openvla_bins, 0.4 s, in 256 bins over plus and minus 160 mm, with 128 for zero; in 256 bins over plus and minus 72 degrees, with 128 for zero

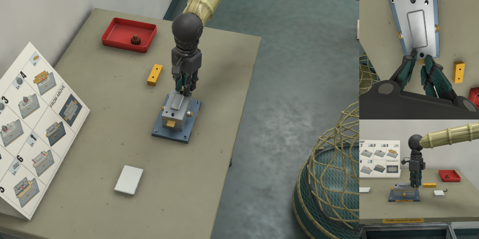R 20 -109 1455, -1 65 76, -74 -52 43, 21. Camera 1132, 0 -65 -76

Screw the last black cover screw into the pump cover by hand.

116 125 130 128 77 69 33
